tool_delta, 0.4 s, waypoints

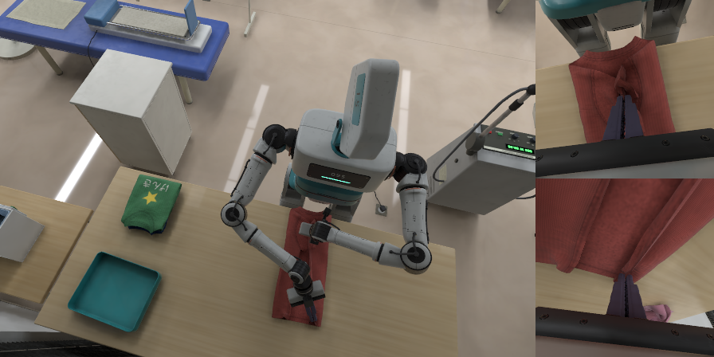R 206 1292 62, 27 81 -51, 95 -16 25, 2. L 219 1285 392, 2 96 27, 96 5 -26, 3. Base. Camera 2100, 2 89 46, 100 -2 0

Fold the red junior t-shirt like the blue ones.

R500499500500500500515 L499499501500499501515 B500500500
